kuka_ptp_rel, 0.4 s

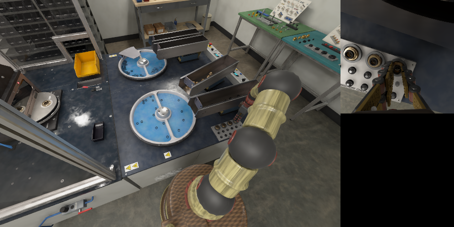R joints 54 31 34 74 0 41 -76, 405 -519 29, 0 1 -100, 36 -93 -1, 17. Torso joints 260. Base. Camera 44 160 900, 55 -19 -81, -33 -94 0

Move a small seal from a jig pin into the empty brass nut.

PTP_REL {A1 -0.07, A2 0.15, A3 0.04, A4 -0.09, A5 -0.33, A6 -0.19, A7 0.57}
GRIP(9.6)
